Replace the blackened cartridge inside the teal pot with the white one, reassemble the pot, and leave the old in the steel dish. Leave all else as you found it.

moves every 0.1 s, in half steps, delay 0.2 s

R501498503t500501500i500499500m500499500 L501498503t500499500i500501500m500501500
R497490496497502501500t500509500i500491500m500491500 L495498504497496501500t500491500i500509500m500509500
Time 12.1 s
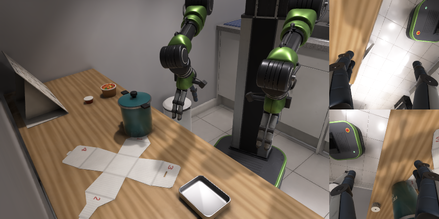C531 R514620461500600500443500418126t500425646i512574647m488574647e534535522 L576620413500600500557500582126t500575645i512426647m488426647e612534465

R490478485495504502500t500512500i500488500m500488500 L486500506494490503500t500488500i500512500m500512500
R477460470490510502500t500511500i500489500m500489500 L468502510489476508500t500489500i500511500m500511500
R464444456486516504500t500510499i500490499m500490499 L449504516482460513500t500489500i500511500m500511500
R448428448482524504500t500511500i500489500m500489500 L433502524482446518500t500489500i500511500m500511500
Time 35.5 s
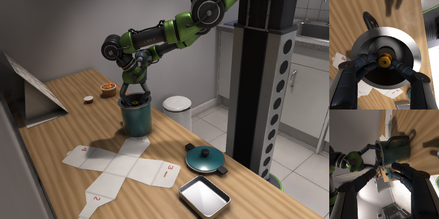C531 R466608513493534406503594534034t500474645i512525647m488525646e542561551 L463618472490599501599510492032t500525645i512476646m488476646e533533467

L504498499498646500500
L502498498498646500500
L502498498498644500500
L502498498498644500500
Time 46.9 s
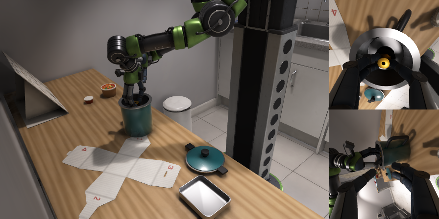C531 R466608513493534406503594534034t500474645i512525647m488525646e542561551 L464618472498599490536510593019t500519645i512484646m488483645e544543462

L502500500501358504500
L502502498501358504500
L500502498501366504500
L500500500501406504500
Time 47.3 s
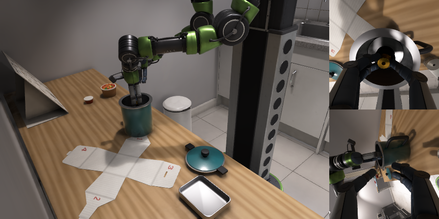C531 R466608513493534406503594534034t500474645i512525647m488525646e542561551 L464618472506599491453511588019t500519645i512484645m488483645e556550462

L500500500501452504500
hold
L502502500500496502500
hold
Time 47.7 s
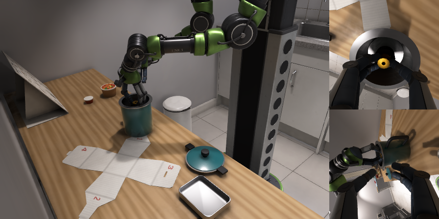C531 R466608513493534406503594534034t500474645i512525647m488525646e542561551 L463618472508600495416510553019t500519645i512484645m488483645e560552463

hold
L504496501t500492497i500505498m500506498
L504492501t500497499i500502499m500502499
Lt500501500i500499500m500499500
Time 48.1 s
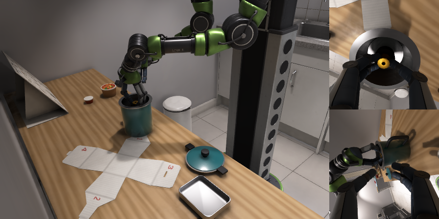C531 R466608513493534406503594534034t500474645i512525647m488525646e542561551 L463618472508600495415509552019t500519645i512484645m488483645e560552464

L500494500500510500500t500502500i500498500m500498500
L502494500500550500500t500503500i500497500m500497500
L504496501500596500500t500503500i500496500m500496500
L504498499500630500500t500503500
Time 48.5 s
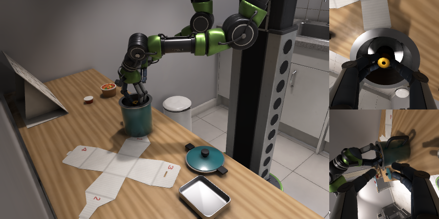C531 R466608513493534406503594534034t500474645i512525647m488525646e542561551 L463617472508600494420510559024t500522645i512481646m488481646e559552463

L502498500500642500500i500498500
L502498500502644500500i500498500m500498500
L502498500502644500500i500497500m500498500
L504498499502644500500i500497501m500498501
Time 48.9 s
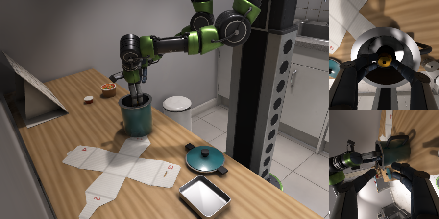C531 R466608513493534406503594534034t500474645i512525647m488525646e542561551 L464617472502599490489511599030t500525645i512478646m488478646e550547462

L504496501500646500500t500501501m500498501
L504496501500644498500
L504496501500644498500
L504498499500644498500
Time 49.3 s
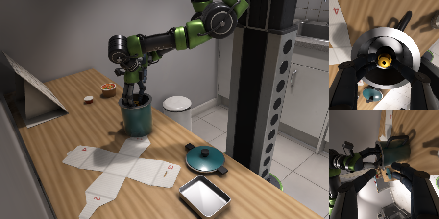C531 R466608513493534406503594534034t500474645i512525647m488525646e542561551 L464617472493599492569510571033t500526646i512475647m488476647e540539463

L504498499500644500500
L504498501500644500500
L504498499500644500500
L504498499498646500500
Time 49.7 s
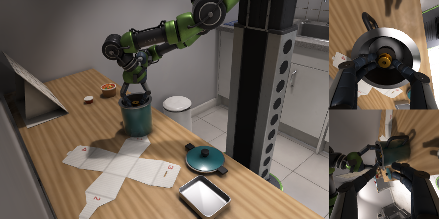C531 R466608513493534406503594534034t500474645i512525647m488525646e542561551 L463617472490599501599510492034t500526646i512475647m488475647e535535467

L502498498498646500500
L502498500498646500500
L502498498498644500500
L504498499498644500500
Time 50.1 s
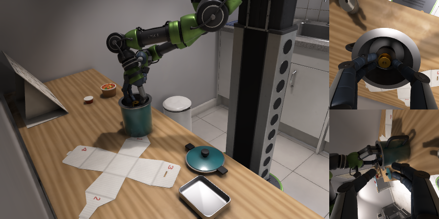C531 R466608513493534406503594534034t500474645i512525647m488525646e542561551 L463617472494599509556510418034t500526646i512475647m488475647e540539471

L504498499498644500500
L504498501498644502500
L502500500500644502500
L502500500500644502500
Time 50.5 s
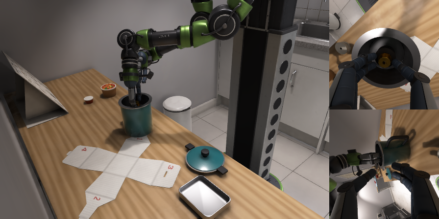C531 R466608513493534406503594534034t500474645i512525647m488525646e542561551 L463617472503599510472510404034t500526646i512475647m488475647e551547470

L500498498500636502500
L500498498500596502500
hold
L502498498500514502500
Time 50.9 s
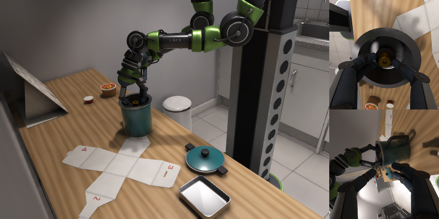C531 R466608513493534406503594534034t500474645i512525647m488525646e542561551 L463617472509599505412510454034t500526646i512475647m488475647e559552467

hold
hold
Rt500501501
Rt500507502i500498502m500497502
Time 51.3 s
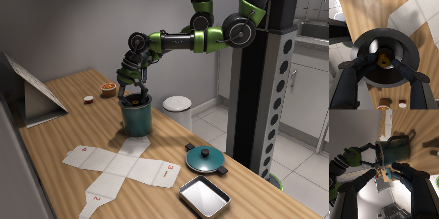C531 R466608513493534406503594534034t500474645i512525647m488525646e542561551 L463617472508600504409509459034t500526646i512475647m488475647e560552467

Rt500529502i500496506m500494506
Rt500549495i500489507m500488508
Rt500557484i500484506m500485506
Rt500543482i500488503m500488503
Ri500492501
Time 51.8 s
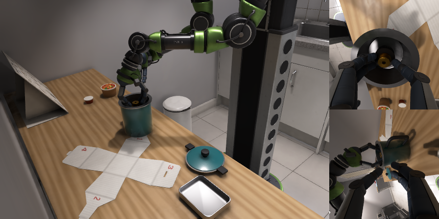C531 R466608513493534406503594534000t500506647i512521653m488520654e542561551 L463617472508600504409509459034t500526646i512475647m488475647e560552467

Rt500518488i500491499
Rt500514490i500491499m500488499
Rt500501499i500486498m500492499
Rt500492504
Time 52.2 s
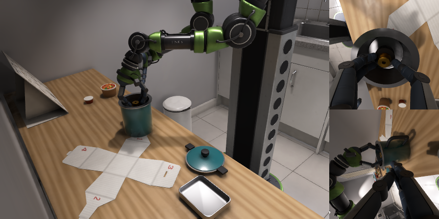C531 R466608513493534406503594534000t500522643i512523657m488523657e542561551 L463617472508600504409509459034t500526646i512475647m488475647e560552467

Rt500492503
Rt500492503
Rt500492502
Rt500492502
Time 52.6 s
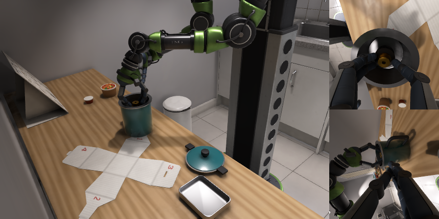C531 R466608513493534406503594534000t500514647i512517657m488518657e542561551 L463617472508600504409509459034t500526646i512475647m488475647e560552467

Rt500492502
Rt500492501
Rt500491501
Rt500491500
